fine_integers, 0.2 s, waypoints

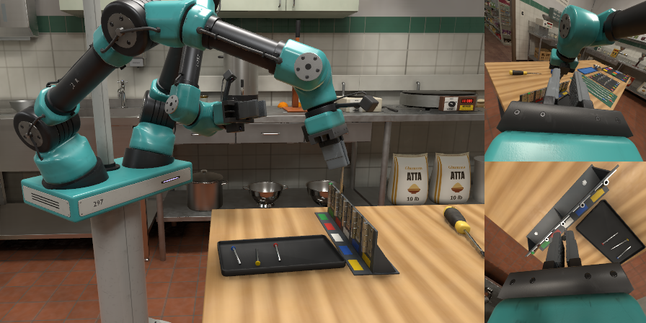R 807 -29 170, 36 2 -93, 8 -100 1, 8. L 594 -5 265, 98 -7 20, -9 -99 11, 20. Camera 1086 -762 355, -56 79 -24, 82 58 0
80735,-2906,16974,-30848,-1267,-5745,762,59355,-542,26505,18956,449,23239,1966

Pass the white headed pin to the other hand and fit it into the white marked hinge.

81583,-2302,16277,-30874,-1278,-5819,0,59356,-548,26502,18954,445,23238,1966
